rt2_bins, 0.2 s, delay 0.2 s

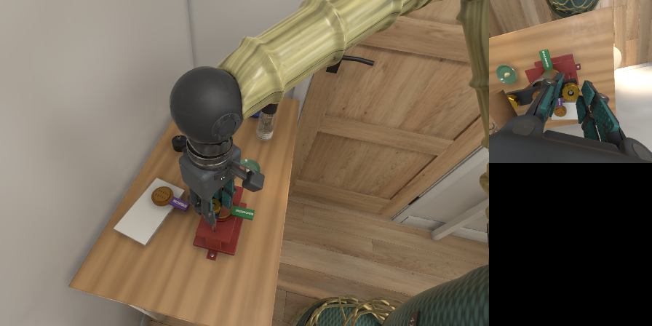R 635 50 215, 1 0 -100, 18 98 0, 34. Camera 489 228 628, 28 -56 -78, -85 -52 7

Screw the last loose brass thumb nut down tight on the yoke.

0 128 128 128 129 129 216 177
